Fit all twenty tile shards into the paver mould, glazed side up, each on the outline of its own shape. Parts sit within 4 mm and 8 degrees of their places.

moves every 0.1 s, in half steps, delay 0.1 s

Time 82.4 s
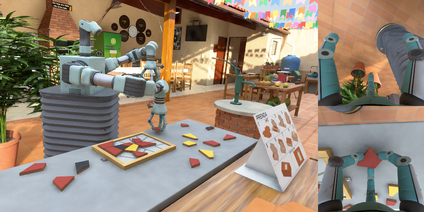C513 R503602558500600500598500520039t500473646i524513647m476513647e472534495 L485548650500600499519499402142t500582647i571459647m429459647e451504710

R467448462496582502500
R459460453494604501500
R454474446493616499500e476516457
R452488445491622498500
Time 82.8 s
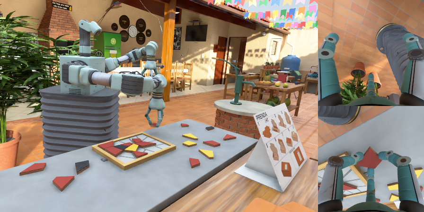C513 R498595551499600497595500470039t500473646i524513647m476513647e469532489 L485548650500600499519499402142t500582647i571459647m429459647e451504710

R451494443491624498500
R451498443490626497500
R451498443490626494500
R451498443490624494500
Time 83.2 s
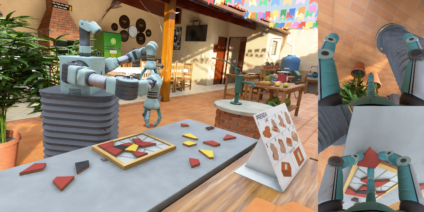C513 R490594542497600493553495415039t500473646i524513647m476513647e464537481 L485548650500600499519499402142t500582647i571459647m429459647e451504710

R451498443488624493500e467532459
R451498443489624491500
R451498443488624490500
R451498443486624488500e464514459
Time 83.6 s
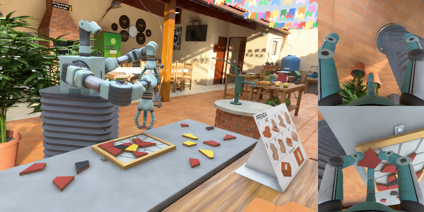C513 R482594533496599489487489402039t500473646i524513647m476513647e458541474 L485548650500600499519499402142t500582647i571459647m429459647e451504710

R452500445486622488500e465500461
R454502449487616487500e465498463
R459506453489606488500e465496463
R465508463489582491500e475498474
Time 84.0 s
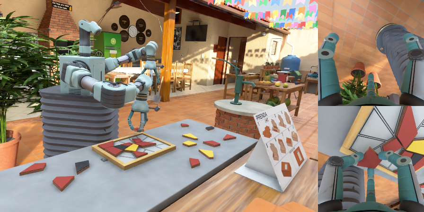C513 R475595524494599485429486431039t500473646i524513647m476513647e452542468 L485548650500600499519499402142t500582647i571459647m429459647e451504710

R476508475492558494500
R486504486
R492502494498514499500
hold
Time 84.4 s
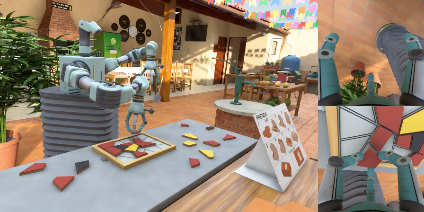C513 R472596521493598484413486452039t500473646i524513647m476513647e449542466 L485548650500600500519500402142t500582647i571459647m429459647e451504710

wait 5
R499498502
hold
hold
hold
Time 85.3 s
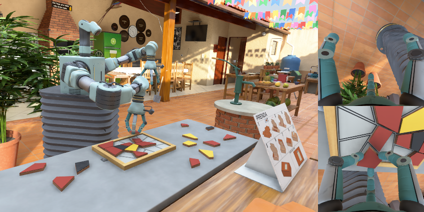C513 R472597521493598484413486452039t500473646i524513647m476513647e449542466 L485548650500600500519500402142t500582647i571459647m429459647e451504710

R500504500500500497500
R500512500498498496500t500504499i493498498m507497498
R498522499i494498498m506498498
R498526499t500503499
R498522499500500497500i495498498
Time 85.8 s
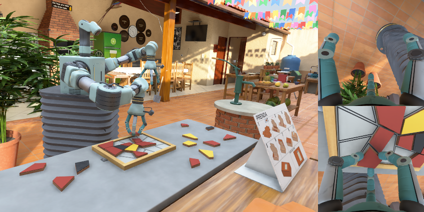C513 R472600521494598483413487452039t500473646i524514647m476513647e449544466 L485548650500600499519500402142t500582647i571459647m429459647e451504710

R498516499t500502500i496498499m504498499
Rt500501500i498499500m501499500
Rt500499500i501500500m499500500
Rt500498500i502501500m498501500
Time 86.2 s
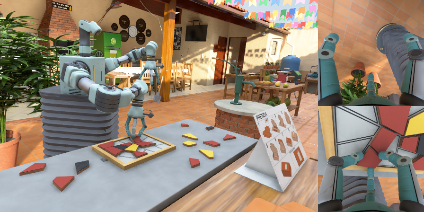C513 R472602521495598483413487452041t500472647i525514647m475514647e448545466 L485548650500600499519500402142t500582647i571459647m429459647e451504710

Rt500497500i503502500m497502500
hold
hold
Rm498501500
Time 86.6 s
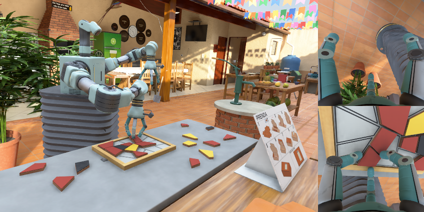C513 R472602521495598483413487452047t500469647i528516647m473515647e448545466 L485548650500600499519500402142t500582647i571459647m429459647e451504710

R497496500
R497486500
R497474497
R494462485500504500500
R487460466501508498500t500496500i503502500m497502500
R474470429503514497500t500494500i504503500m496503500
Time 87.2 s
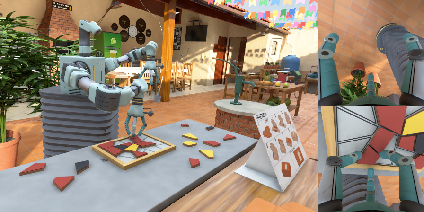C513 R472598520495598483413487453048t500469647i528516647m472516647e447542464 L485548650500600499519500402142t500582647i571459647m429459647e451504710

R462482393504520495500
R451494362505526494500
R442498348505530494500
R438498344505532494500
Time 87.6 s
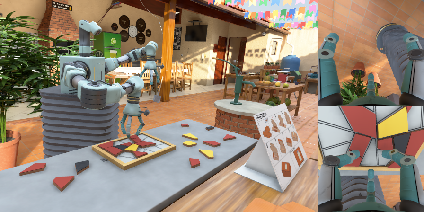C513 R466596503496599486408491463058t500463647i531518647m468518647e427539450 L485548650500600499519499402142t500582647i571459647m429459647e451504710

R433496343505532494500
R431496343505534494500
R428496343505534494500
R425496346505534494500
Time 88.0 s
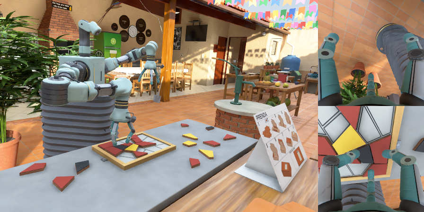C513 R455596477497599490402495480058t500463647i532519647m468518647e397532442 L485548650500600499519500402142t500582647i571459647m429459647e451504710

R421496348505532494500
R417498350507532495500
R413498352505532497500
R412500353505532497500e401466519
